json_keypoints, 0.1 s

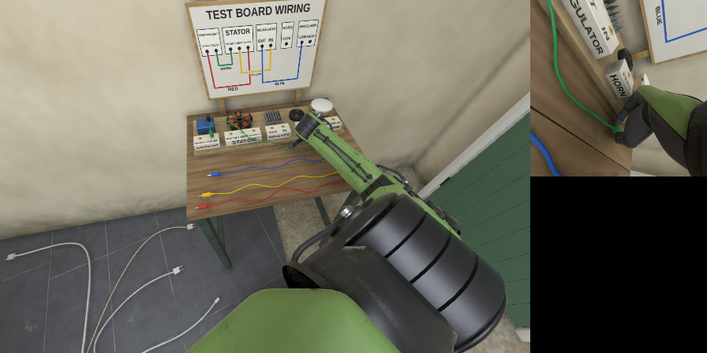R 436 -598 15, -33 -48 -81, 82 -57 0, 3, tips 6 32 123, 17 55 125, 7 44 65, -10 41 58. Base. Camera 106 -45 613, 46 -37 -81, -63 -78 0
{"arm": {"points": [475.9, -540.4, 112.3, 427.1, -591.3, 14.5, 445.8, -604.2, 14.5], "thumb": [6.2, 32.0, 123.3], "index": [16.7, 55.1, 125.0], "middle": [6.6, 44.3, 64.5], "ring": [-9.8, 40.9, 57.7]}, "base": [0.0, 0.0, 0.000]}

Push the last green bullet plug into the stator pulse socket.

{"arm": {"points": [476.2, -541.1, 109.9, 423.3, -589.5, 12.4, 449.2, -607.4, 12.3], "thumb": [12.2, 28.0, 123.3], "index": [14.8, 64.4, 125.5], "middle": [6.6, 45.3, 68.5], "ring": [-9.8, 39.9, 61.7]}}
